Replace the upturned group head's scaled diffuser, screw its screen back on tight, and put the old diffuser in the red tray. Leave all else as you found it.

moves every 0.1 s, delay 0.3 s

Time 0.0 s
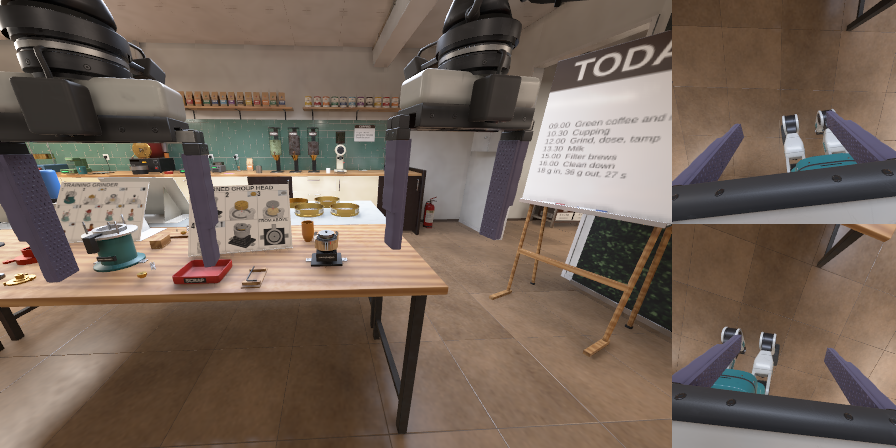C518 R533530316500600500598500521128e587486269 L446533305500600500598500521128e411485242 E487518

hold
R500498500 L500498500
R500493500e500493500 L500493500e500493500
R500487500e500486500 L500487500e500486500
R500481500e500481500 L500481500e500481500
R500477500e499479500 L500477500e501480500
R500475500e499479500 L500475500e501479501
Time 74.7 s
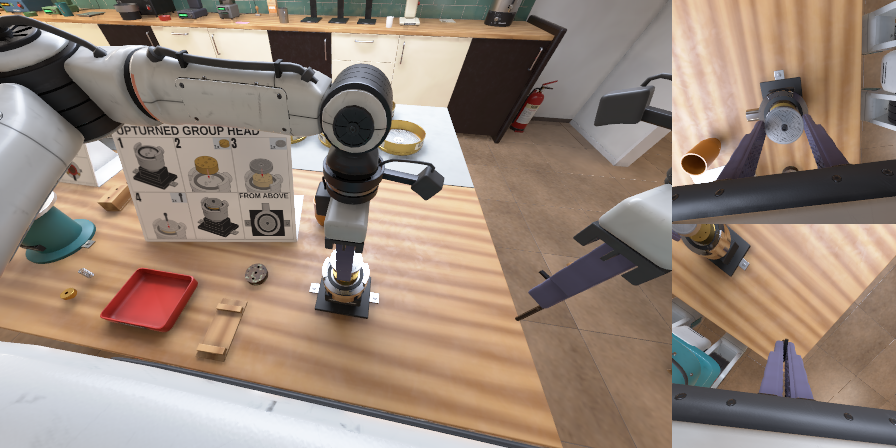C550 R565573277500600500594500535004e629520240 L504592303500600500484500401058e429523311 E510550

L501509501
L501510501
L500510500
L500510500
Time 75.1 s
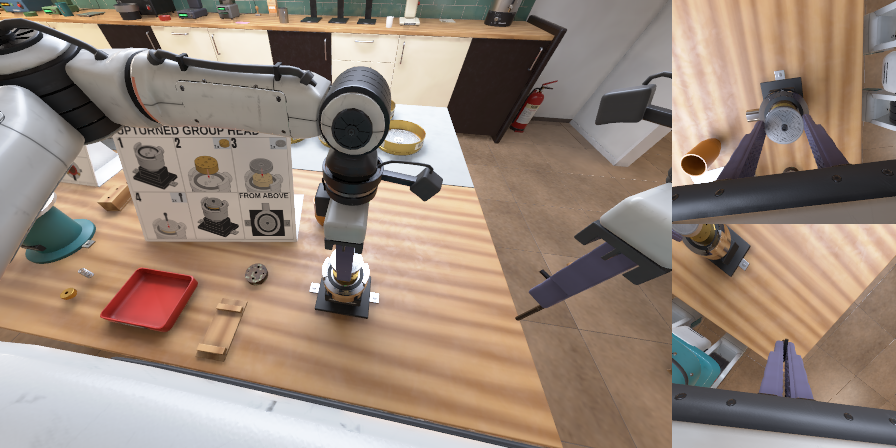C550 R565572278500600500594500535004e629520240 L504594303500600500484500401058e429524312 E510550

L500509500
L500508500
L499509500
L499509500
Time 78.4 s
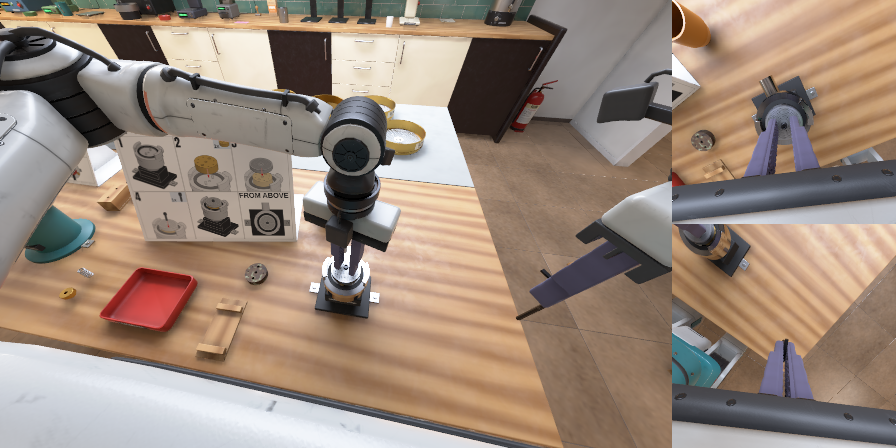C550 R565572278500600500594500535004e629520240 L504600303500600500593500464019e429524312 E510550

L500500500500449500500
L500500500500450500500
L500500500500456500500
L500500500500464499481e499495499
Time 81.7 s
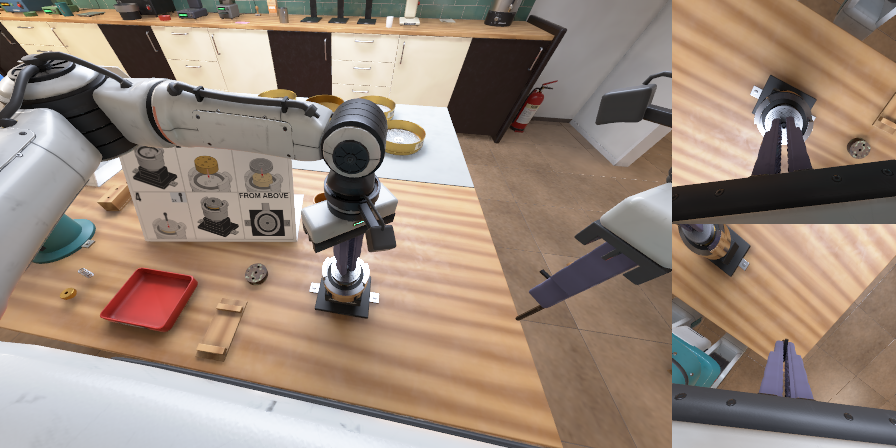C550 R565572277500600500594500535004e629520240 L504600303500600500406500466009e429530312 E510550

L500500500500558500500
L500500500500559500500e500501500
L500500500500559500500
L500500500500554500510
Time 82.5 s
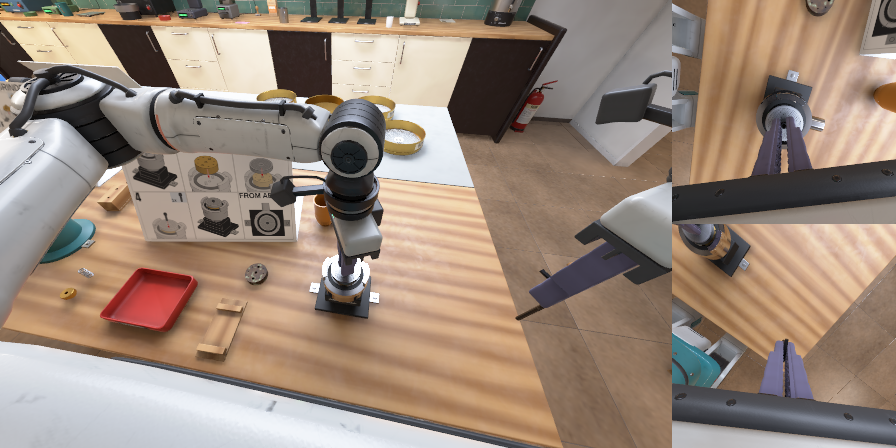C550 R565572278500600500594500535004e629520240 L504600303500600500484500599009e429533313 E510550

L500500500500443500500
L500500500500441500500
L500500500500441500500e500497500
L500500500500442500500
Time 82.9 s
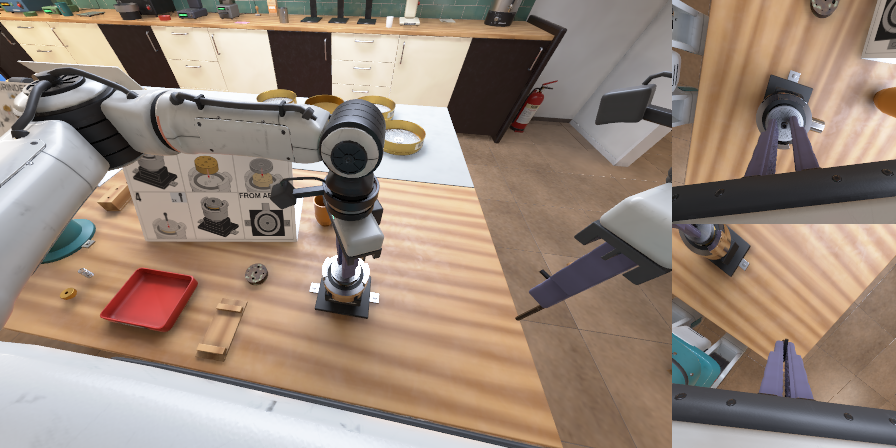C550 R565573277500600500594500535004e629520240 L504600303500600500461500592019e429533313 E510550

L500500500500442500500e502494499
L500500500500442500500
L500499500500442500500
L500500500500441500500
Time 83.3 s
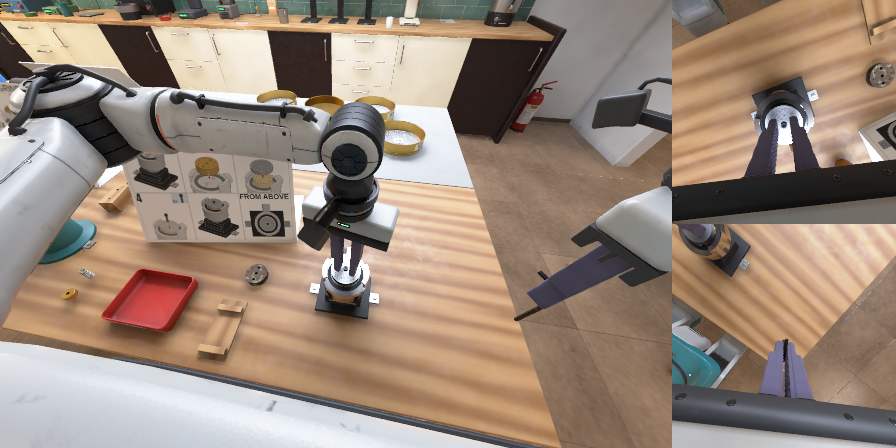C550 R565573277500600500594500535004e629520240 L504601303500600500407500537019e429532313 E510550

L500501500500441500500e500495500
L500500500499442500500
L500499500499442500500
L500500500500441500500e501494499
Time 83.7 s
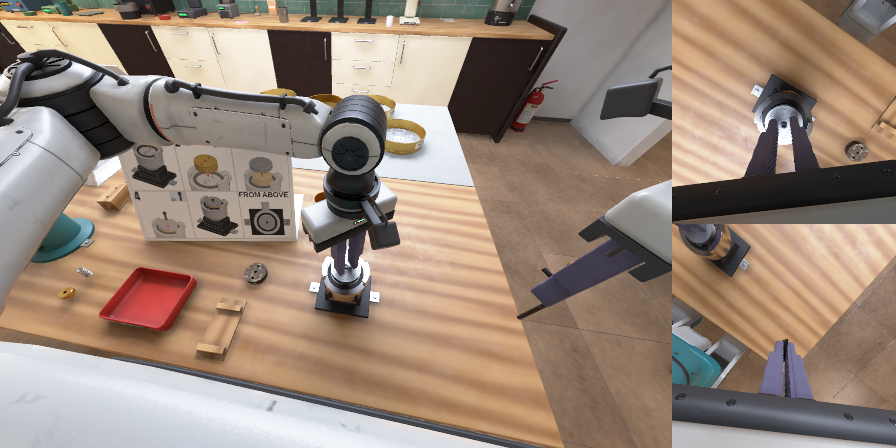C550 R565571278500600501594500535004e629520240 L504599303500600501419500442019e429529312 E510550

L500500500500441500500
L500500499500442500500
L500500500500442500500
L500500500500442500500e499495500
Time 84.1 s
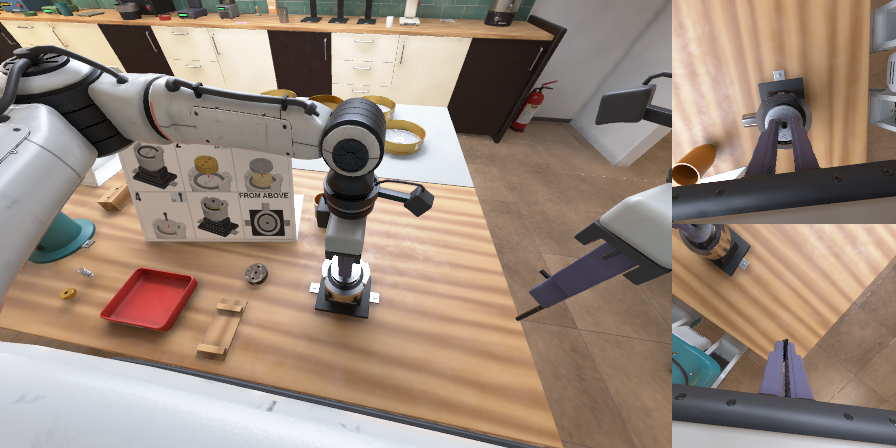C550 R565572277500600500594500535004e629520239 L504600303500600500495500400019e429527312 E510550

L500500500500442500500
L500500500500442500500e501493499
L500500500499441500500
L500500500499441500500
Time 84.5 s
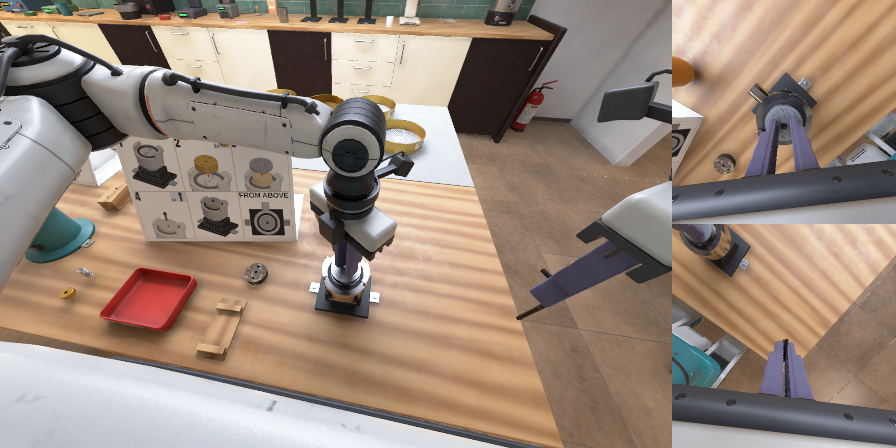C550 R565572277500600500594500535004e629520240 L504600303500600500574500433019e429526312 E510550

L500500500500442500500e500494499
L500500500500442500500
L500500500500442500500
L500500500500445500481e500494499
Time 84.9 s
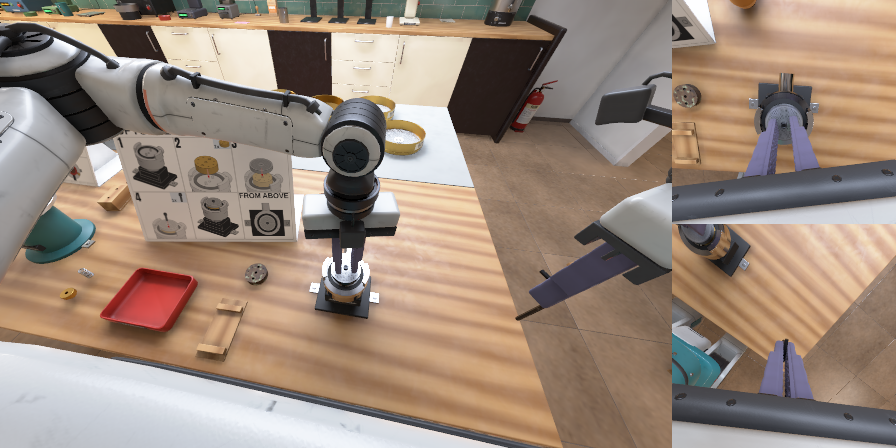C550 R565573277500600500594500535004e629520240 L504600303500600500600500505019e429524312 E510550

L500500500500465500500
L500500500500487500500
L500500500
hold
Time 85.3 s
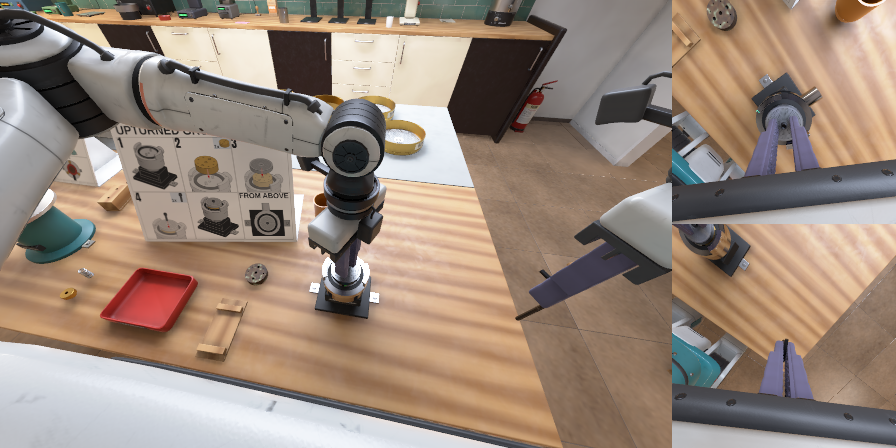C550 R565572277500600500594500535004e629520240 L504600303500600500560500580019e430521311 E510550

hold
hold
hold
L500499500500525499500
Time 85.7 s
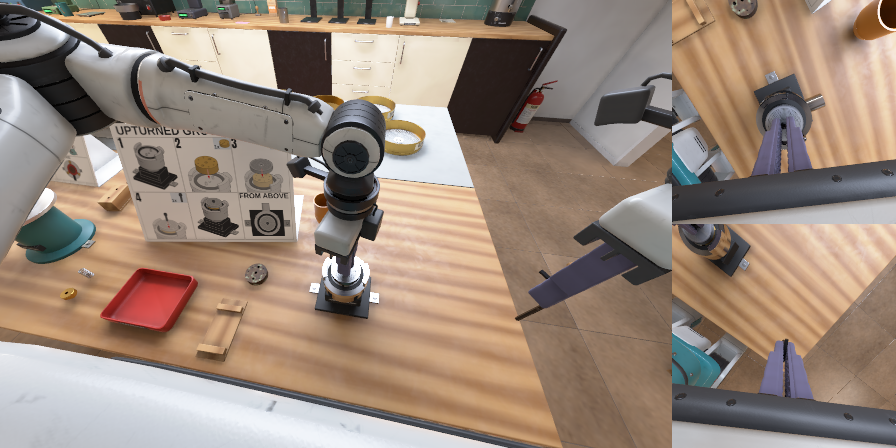C550 R565573277500600500594500535004e629520240 L504600303500600500541500591009e430521311 E510550

L500499500500549499500e500503500
L500499500500557500500
L500499500501558500500
L500499500500559500500
L500499500500559500500e499505501
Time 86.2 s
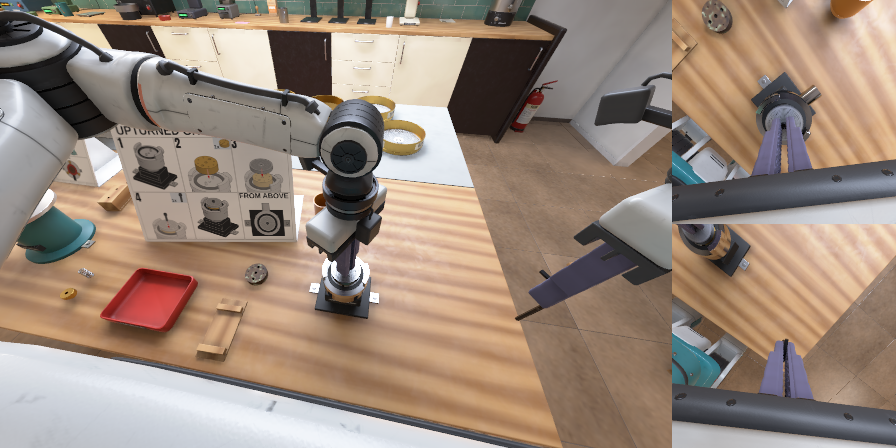C550 R565573277500600500594500535004e629520240 L503600303500600500564500577009e429522311 E510550

L500499500500558500500
L500499500500558500500
L500499500500558500500e501502500
L500499500500558500500
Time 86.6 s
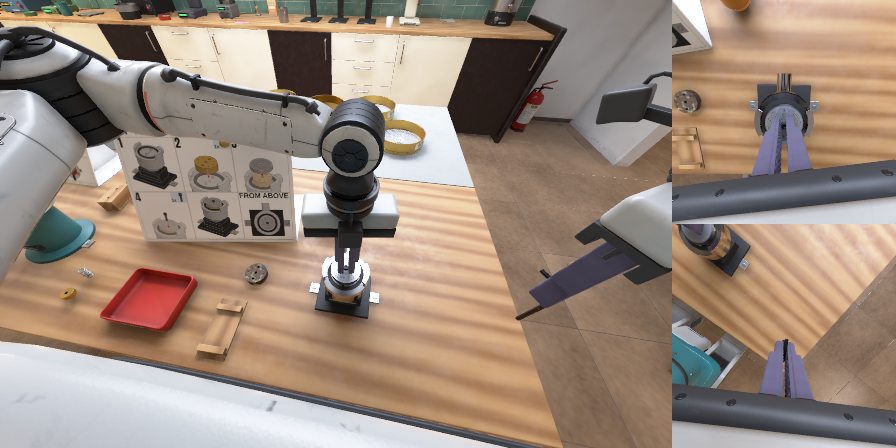C550 R565572277500600500594500535004e629520239 L504600303500600500599500488009e429525312 E510550

L500499500501559500500
L500499500501559500500
L500499500500558500500e500503501
L500499500500558500500
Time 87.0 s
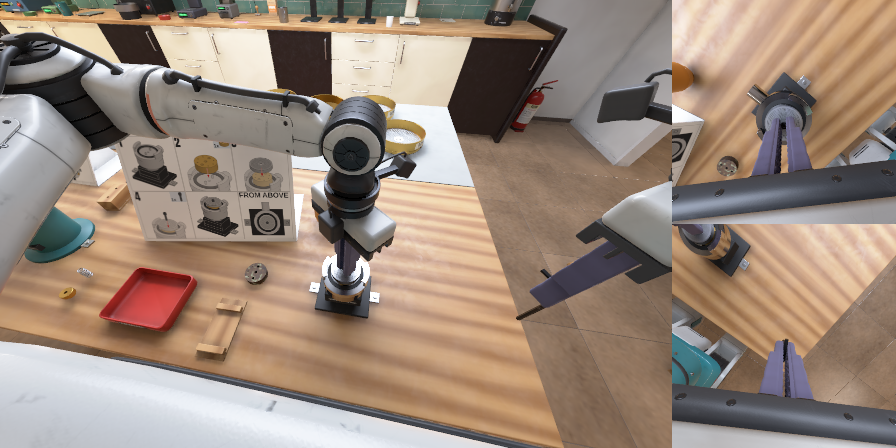C550 R565572277500600500594500535004e629520240 L504600303500600499553500416009e429526312 E510550

L500499500500558500500
L500499500500559500500e498502500
L500499500500559500500
L500499500500558500500
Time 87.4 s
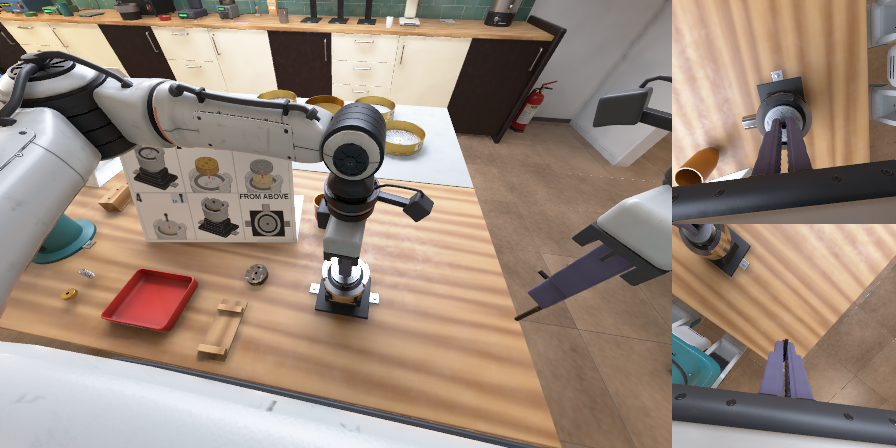C550 R565573277500600500594500535004e629520240 L504601303500600500468500405009e429530312 E510550

L500499500500558500500e500501500
L500499500500558500500
L500499500500558500500
L500499500500559499500e497503500
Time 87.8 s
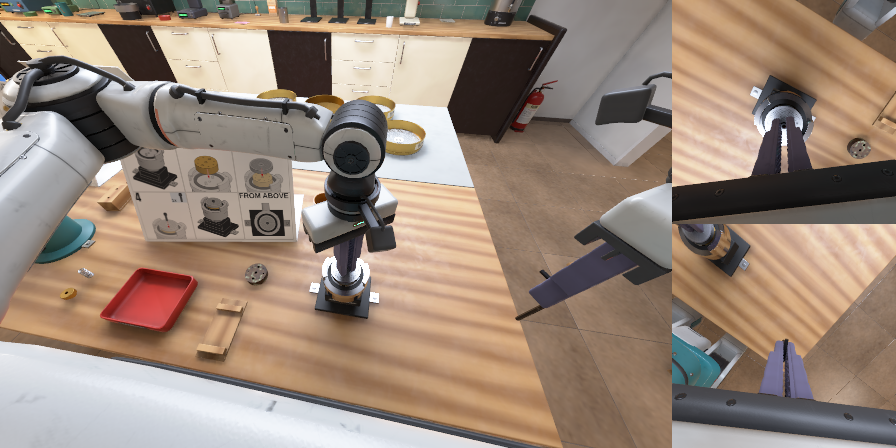C550 R565573277500600500594500535004e629520239 L504600303499600500406499466009e429531312 E510550

L500499500500559499500
L500500500500558500500
L500500500500558500500e500501500
L500500500500555500511
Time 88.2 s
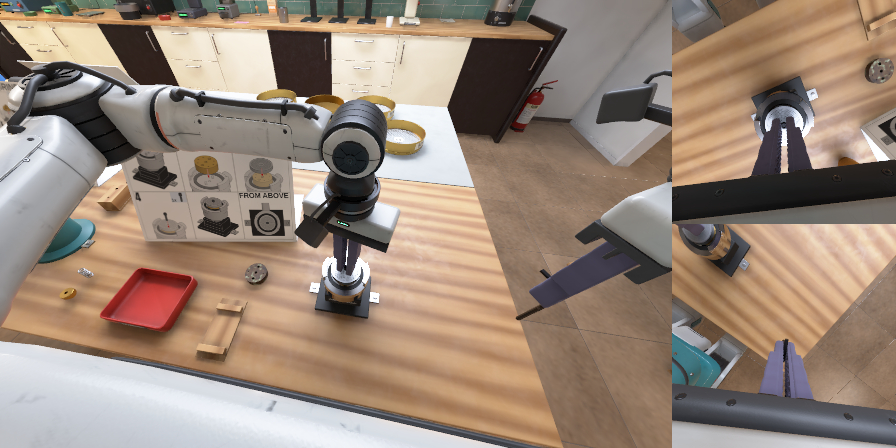C550 R565572278500600500594500535004e629520240 L504600303500600500415500552009e429532312 E510550

L500500500500535500500
L500499500500509500500
L500500500500478500500
L500500500500453500500e499497500
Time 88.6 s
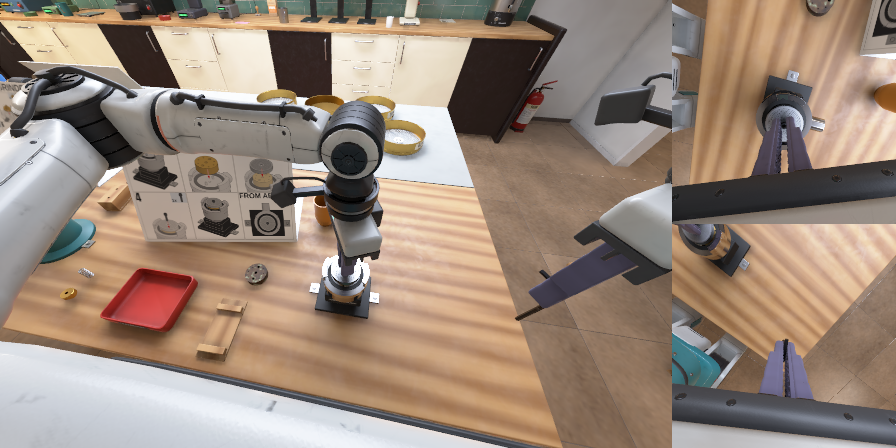C550 R565573277500600500594500535004e629520240 L504600303500600500485500599009e429533313 E510550

L500500500500443500500
L500500500500442500500
L500501500500442500500e499497500
L500500500500441500500
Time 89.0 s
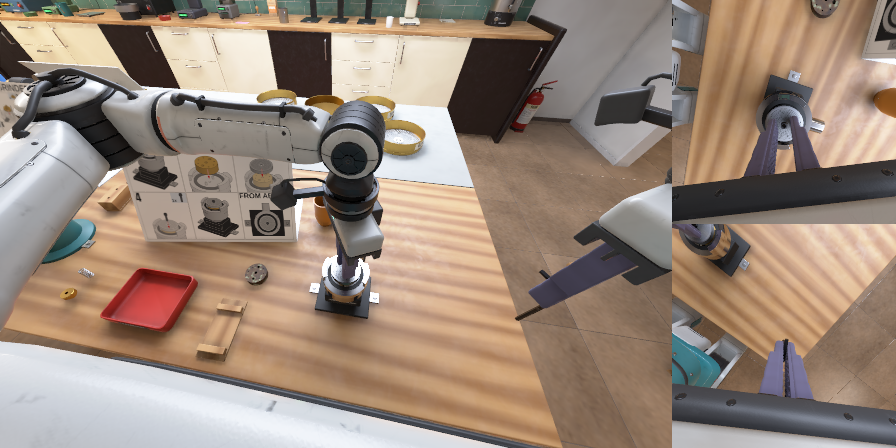C550 R565573277500600500594500535004e629520240 L504600303500600500460500592020e429533313 E510550

L500499500500441500500
L500500499500442500500e501494499
L500500500500442500500
L500499500500442500500
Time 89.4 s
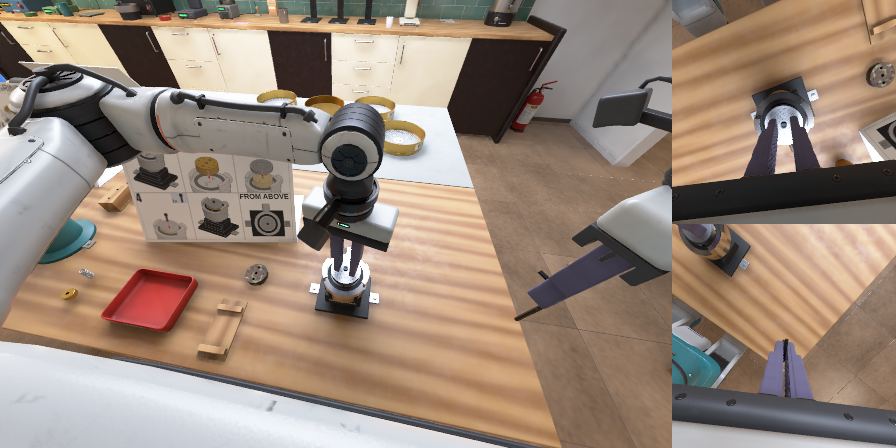C550 R565573277500600500594500535004e629520240 L504601303500600500404500527020e429532313 E510550

L500499500500442500500
L500501500499441500500
L500500500499441500500e500495500
L499500500500442500500
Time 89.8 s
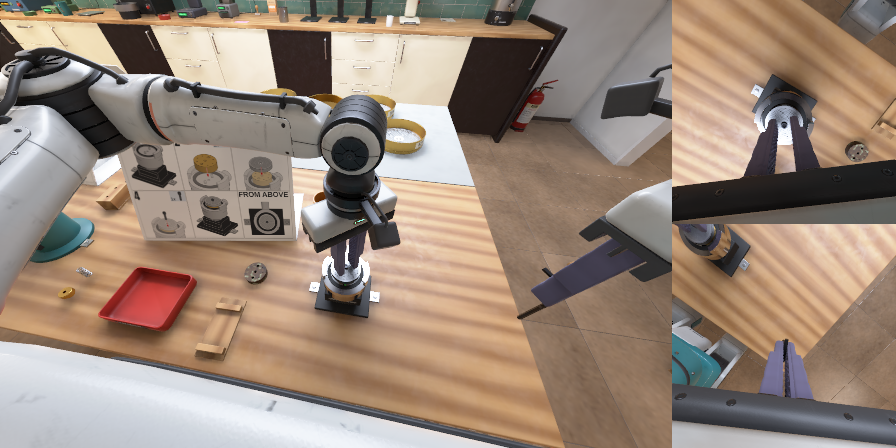C550 R565571278500600501594500535004e629519240 L504599303500600501418500442020e429529312 E510550

L500500500500442500500
L500501499500442500500e502494499
L500500500500441500500
L500499500500441500500
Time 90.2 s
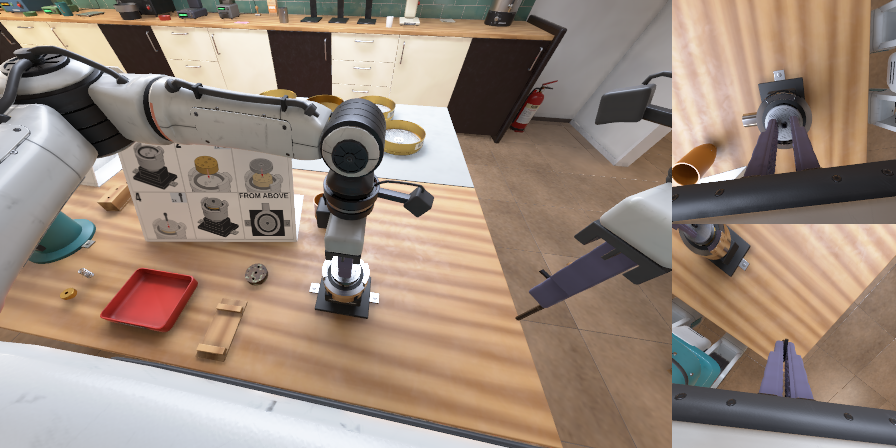C550 R565573278500600500594500535004e629520240 L504600303500600500494500400020e429529312 E510550

L500500500499442500500
L500500500499442500500e501493499
L500500500500442500500
L500500500500442500500
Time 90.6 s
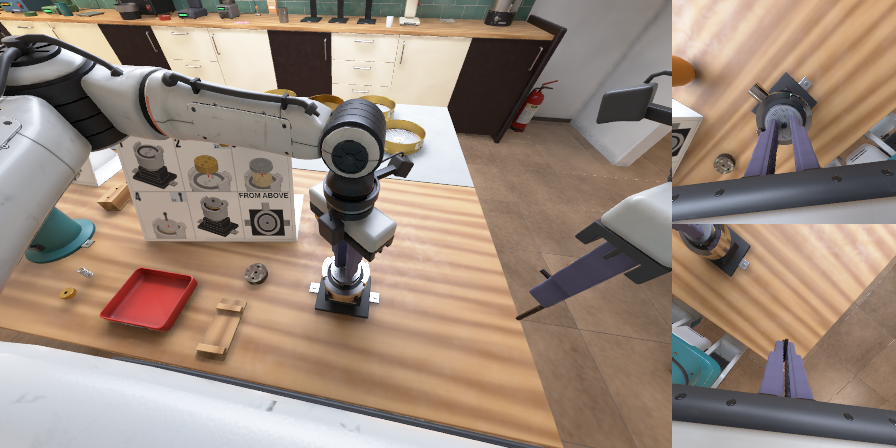C550 R565572277500600500594500535004e629520240 L503600303500600500574500433020e429526312 E510550

L500500500500442500500
L500500500500441500500
L501500500500441500500e500492499
L500500500500446500480
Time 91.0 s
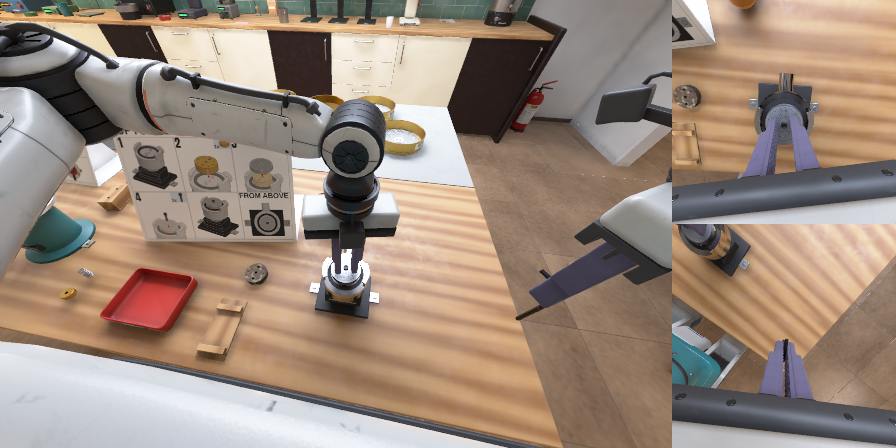C550 R565572278500600500594500535004e629520240 L503600303500600500599500515020e429524312 E510550

L500500500500466500500
L500500499500487499500
hold
L500500500500499500500
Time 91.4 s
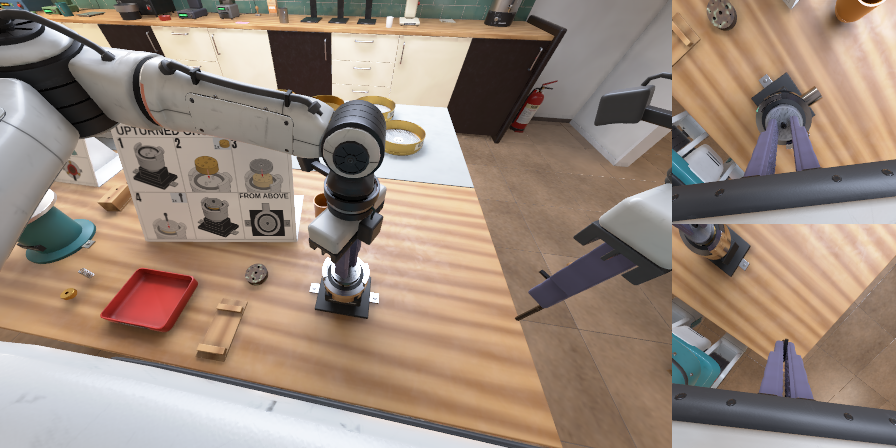C550 R565573277500600500594500535004e629520240 L504600303500600500560500580020e430522311 E510550

hold
hold
hold
hold
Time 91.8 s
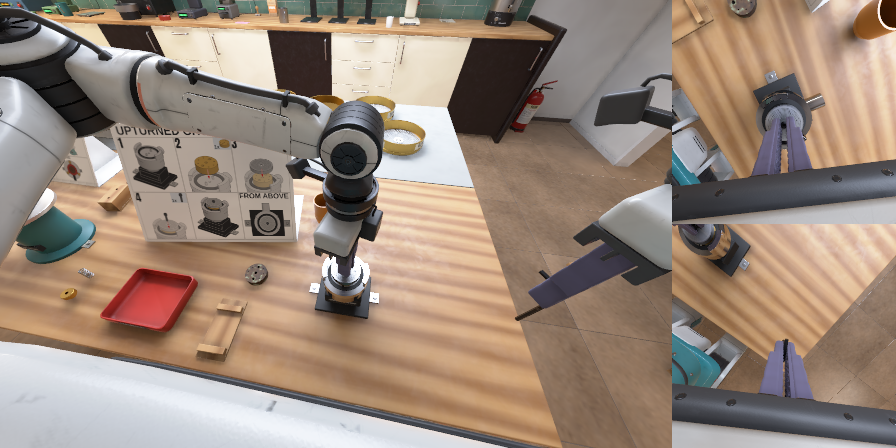C550 R565573277500600500594500535004e629520239 L504600303501600500541500591009e429522311 E510550

L500500500500525500500
L500499500500550500500
L500499500500558500500e500505501
L500499500500558500500
L500499500500558500500
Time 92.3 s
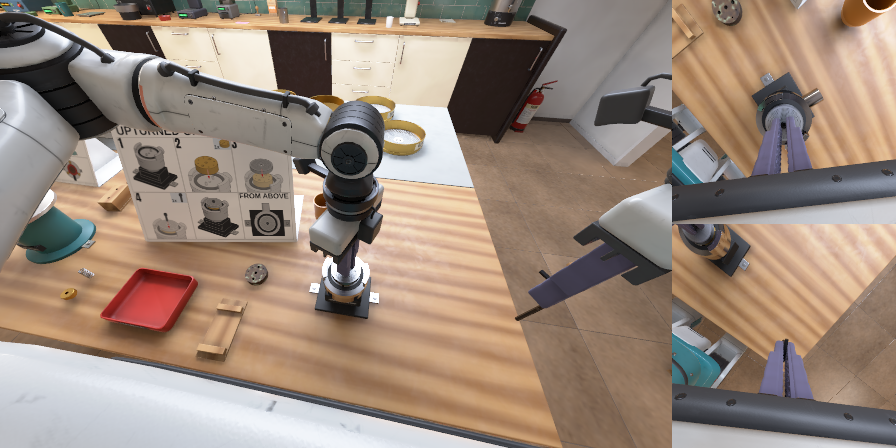C550 R565573277500600500594500535004e629520240 L504600303500600500563500577009e429522311 E510550

L500499500500558500500e501502500
L500499500500559500500
L500499500500559500500
L500499500500558500500
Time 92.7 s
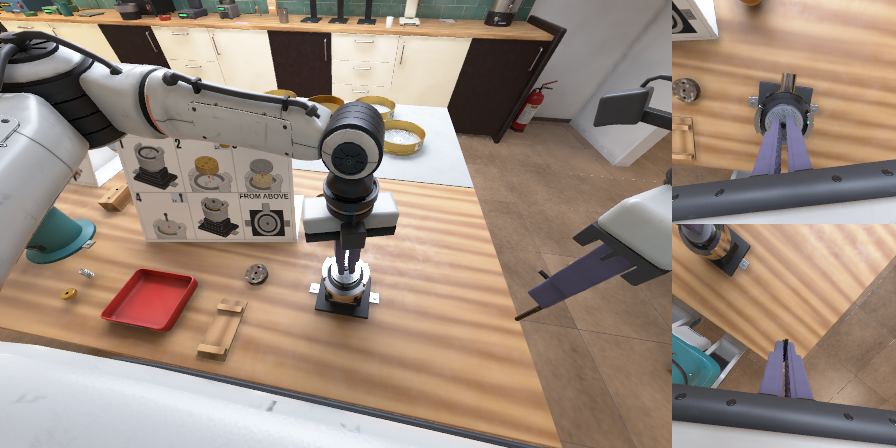C550 R565573277500600500594500535004e629520239 L504601303500600500599500511009e429526312 E510550

L500499500500558500500e501501500
L500499500500558500500
L500499500500558500500
L500500500500559499500
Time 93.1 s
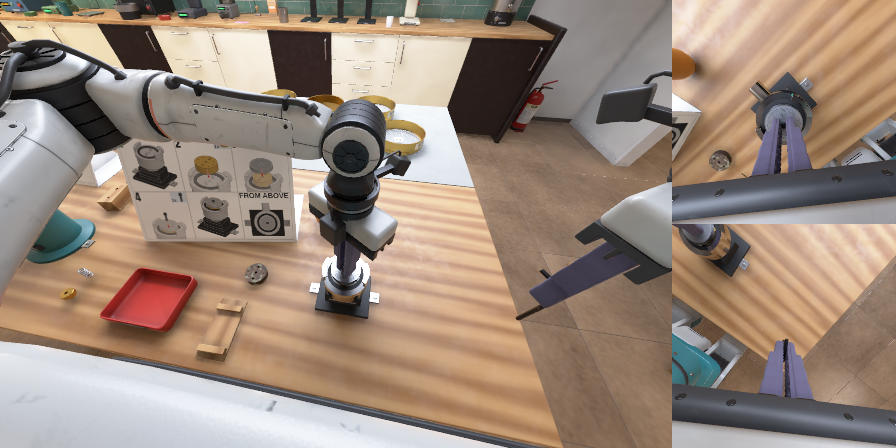C550 R565572277500600500594500535004e629520239 L504600303500600499571500429009e429527312 E510550

L500500500500559499500e500501500
L500500500500558500500
L500500500501558500500
L500500500500558500500
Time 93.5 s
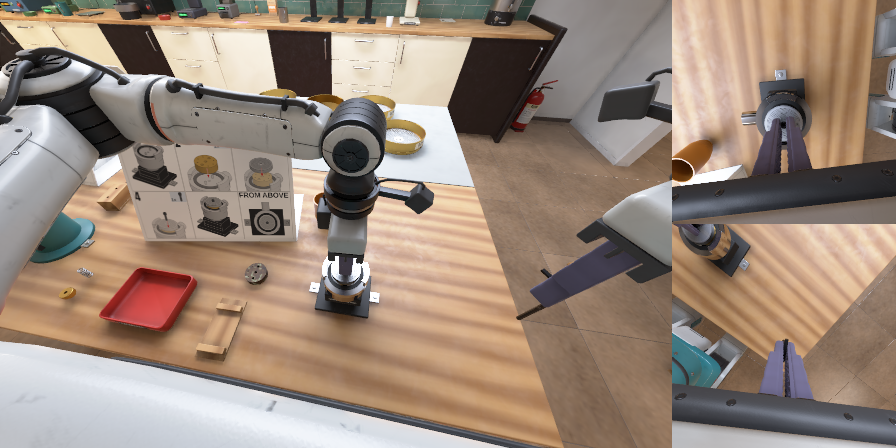C550 R565572278500600500594500535004e629520240 L504600303500600500478500402009e429529312 E510550

L500500500500559500500
L500500500500559500500e500501500
L500500500500558500500
L500500500500558500500
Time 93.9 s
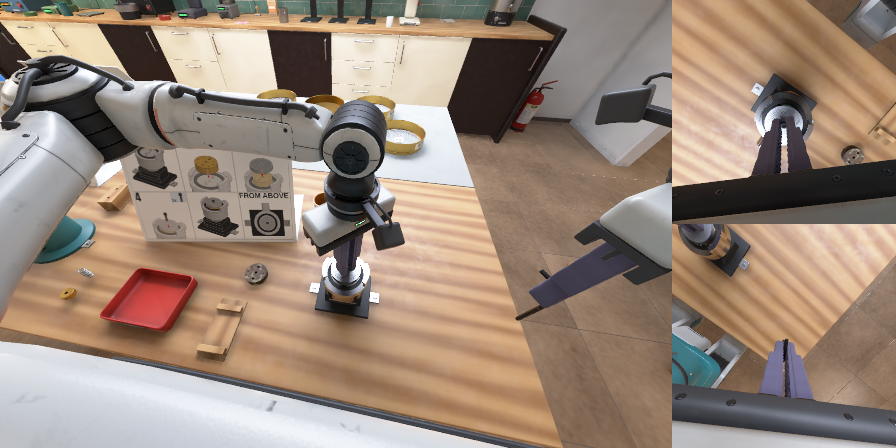C550 R565572277500600500594500535004e629520240 L504600303500600500416500446009e429531312 E510550

L500500500500558500500e500501500
L500500500500558500500
L500500500500559500500
L500500500500559500500
